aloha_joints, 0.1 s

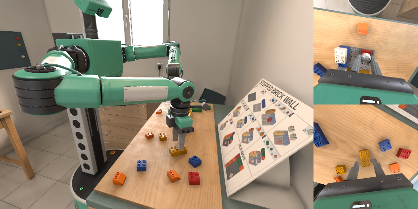R joints 84 51 -92 93 -94 84 9, 625 -319 60, 0 0 -100, 54 -84 0, 44. L joints 96 23 -107 104 92 -75 78, 532 35 67, 1 0 -100, 5 100 0, 30. Torso joints 627. Base. Camera 690 -795 406, -28 89 -37, 96 30 -1
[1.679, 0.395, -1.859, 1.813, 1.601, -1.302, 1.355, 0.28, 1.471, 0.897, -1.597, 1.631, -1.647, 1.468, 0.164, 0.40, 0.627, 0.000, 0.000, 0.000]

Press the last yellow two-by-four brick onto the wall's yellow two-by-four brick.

[1.677, 0.393, -1.860, 1.811, 1.599, -1.301, 1.360, 0.00, 1.471, 0.897, -1.597, 1.631, -1.647, 1.468, 0.164, 0.40, 0.627, 0.000, 0.000, 0.000]
